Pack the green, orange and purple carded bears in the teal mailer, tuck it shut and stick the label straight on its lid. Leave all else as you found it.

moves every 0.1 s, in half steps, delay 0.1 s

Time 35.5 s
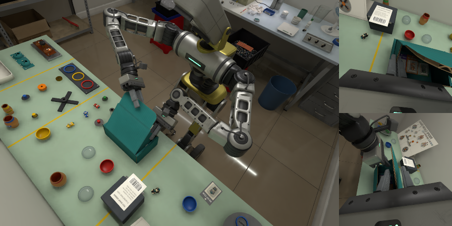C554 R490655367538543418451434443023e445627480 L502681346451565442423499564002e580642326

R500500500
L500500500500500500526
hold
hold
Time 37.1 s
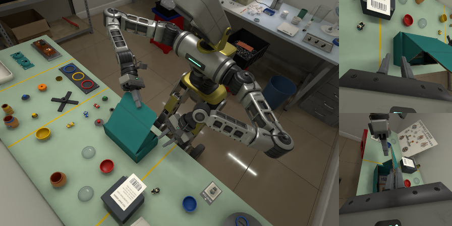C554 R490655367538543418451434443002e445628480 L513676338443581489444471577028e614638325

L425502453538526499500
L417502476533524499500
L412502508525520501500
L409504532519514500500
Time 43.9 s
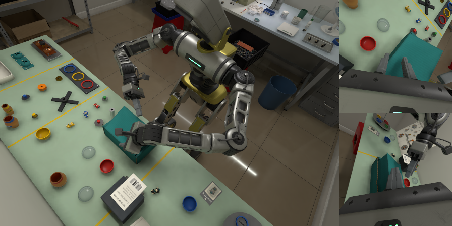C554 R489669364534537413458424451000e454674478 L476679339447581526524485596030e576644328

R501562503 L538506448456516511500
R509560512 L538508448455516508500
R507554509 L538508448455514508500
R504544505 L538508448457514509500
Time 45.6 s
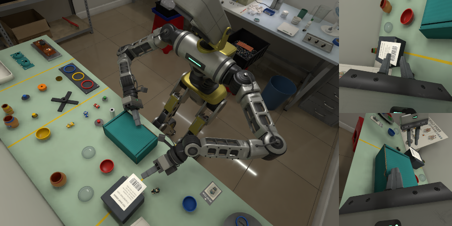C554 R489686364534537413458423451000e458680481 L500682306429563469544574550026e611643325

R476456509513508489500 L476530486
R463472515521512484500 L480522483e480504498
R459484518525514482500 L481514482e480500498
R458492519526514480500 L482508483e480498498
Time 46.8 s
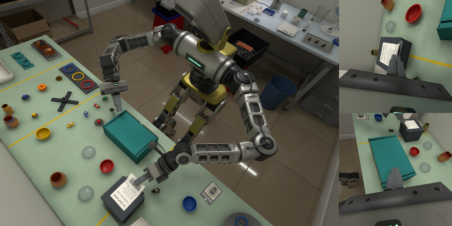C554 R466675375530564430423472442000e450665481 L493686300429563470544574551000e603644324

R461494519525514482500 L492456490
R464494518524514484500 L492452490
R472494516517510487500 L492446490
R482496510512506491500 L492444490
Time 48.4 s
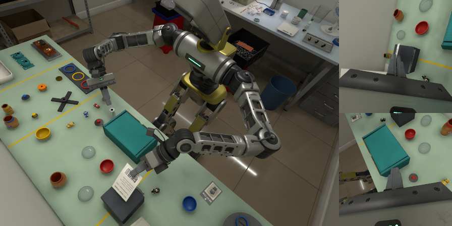C554 R454673381533574442413500450000e448659478 L489664303429563469544574551000e600636324

L488500583
L487498585
L487500585502498501500
L488502586
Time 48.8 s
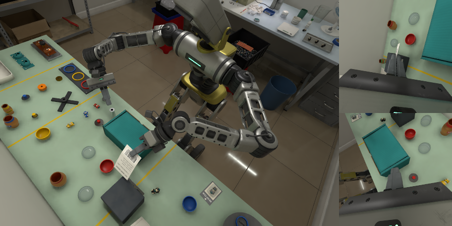C554 R454673381533574442413500450000e448659478 L487664321429563469544574551000e596635324

L489500584
L488500583
L485500584e449488507
L486500582
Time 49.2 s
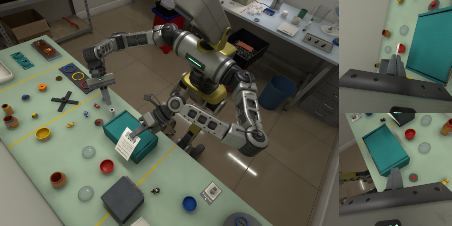C554 R454673381533574442413500450000e448659478 L484664340429563469543574551000e588635324

L489504573
L491510558501498498500
L492520533
R502500497 L494530510
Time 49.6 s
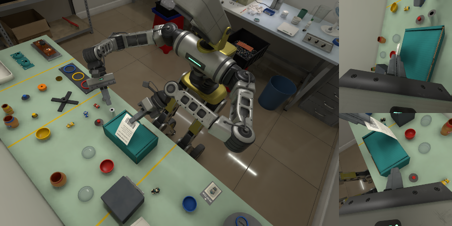C554 R454673381533574442413500450000e448659478 L482665356429563469543574552000e576633327

R518504478 L503534507
R538506460 L512532514
R555508442 L517532519
R564510431 L517532519
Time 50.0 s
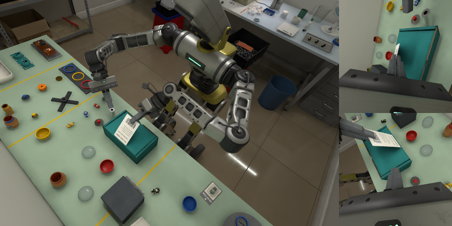C554 R458674376533574442413500450000e448660474 L482672359429563468543574552000e575637328

R567512426 L514538515
R564516431 L509540512
R552522447 L506540510
R538528464 L505536508
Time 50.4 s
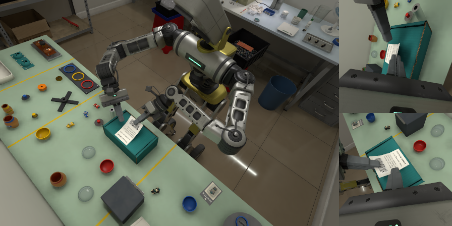C554 R473677361533574442413500450000e451662460 L485680362429563468543574552000e574642328

R529536475 L504522505
R523538481
R513532489 L500500500
R504526498
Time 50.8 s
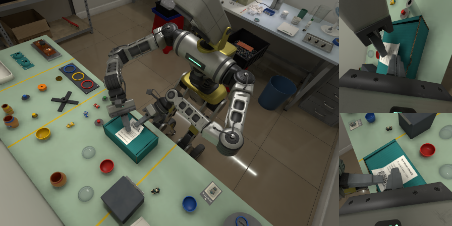C554 R480684354533574442413500450000e454665454 L486685363429563468543574552000e574645328

R500514500
hold
hold
L500498500499500502514
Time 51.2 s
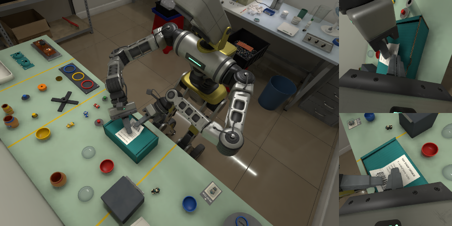C554 R480686353533574441413500450000e454666454 L486685363430564468543574552000e574645328

hold
hold
hold
L504500505505500496500
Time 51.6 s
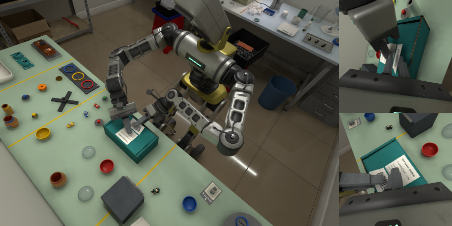C554 R480686354533574441413500450000e454667454 L486685363429563468543574552014e574646328

L510500511511500490500
L518496513518500485516
L530492513523500481500e517476491
R495500497 L545480499522500483500
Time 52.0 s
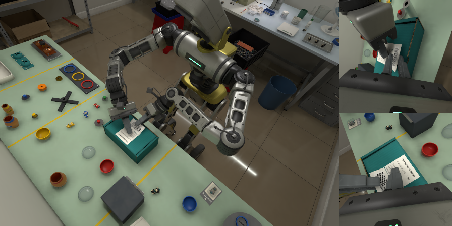C554 R480686354533574441413500450000e454667454 L488684365433570473547567557028e575644328

R490486489 L561466471517500487500
R481482477 L568458448510500492540
R474490469500498500500 L566456437
R477506472 L558458430496500502500
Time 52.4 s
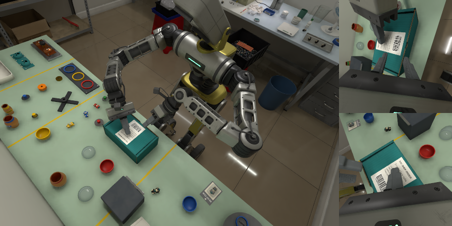C554 R478684351533574442413500450000e454665452 L501677360441579483553554565060e589638324

R488518486 L554458425491500507500
R495520497 L547462433491500507500
L536470447492500505500
R502502504 L521484464495500504500
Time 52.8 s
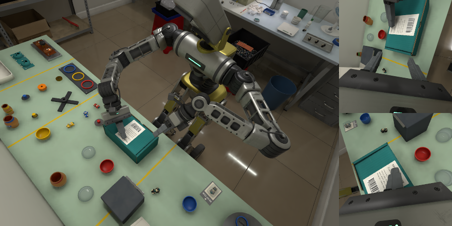C554 R475686347534574442414500449000e455665449 L513668345438576480551559562070e611635325

R509488512 L507494483
R526482531
R545486557
R553500564
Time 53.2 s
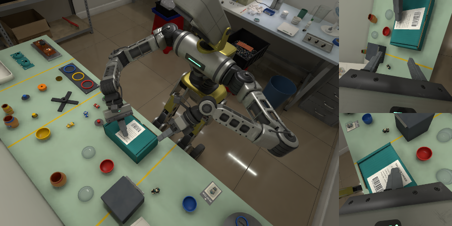C554 R477684350534574442414500450000e454665451 L516666340437574478550561561070e617635326

R545506554
R530512536
R515522518
R504520505
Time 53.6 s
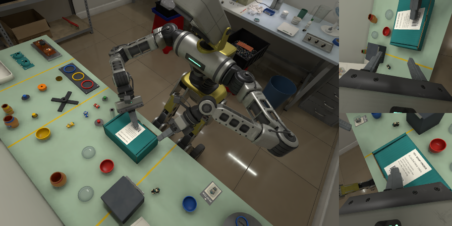C554 R487685362534574442414500450000e453667460 L516666340437574478550561561070e617635326

R502512501
hold
hold
R500486500
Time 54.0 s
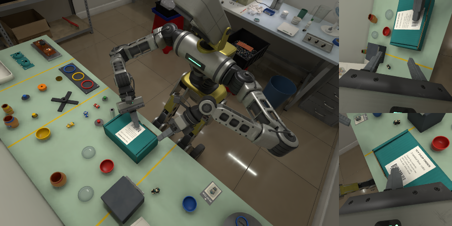C554 R487687363534574442414500450000e453668461 L516666340437574478550561561070e617635326

R496466502502500501540 L500500500
R484452511500500500540
R469454528500500500540
R453460544500500500530
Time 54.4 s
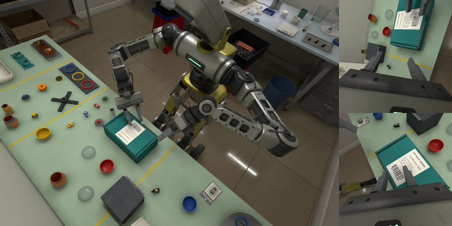C554 R485679365534574442414500450052e451665461 L516666340437574478550561561070e617635326

R442466554
R440466558
R440466558
R441468556
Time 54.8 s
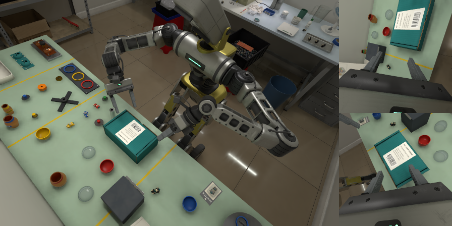C554 R473671377534574442413500450070e448661473 L516666340437574478550561561070e617635326

R442470554
R454476542
R467482529
R484492516
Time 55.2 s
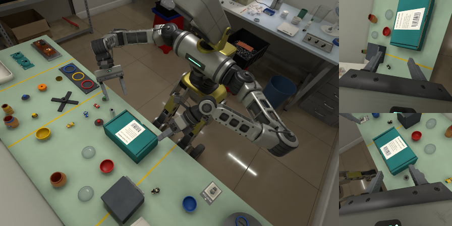C554 R462665387534574442414500450070e447657483 L516666340437574478550561561070e617635326

R495498504
hold
hold
hold
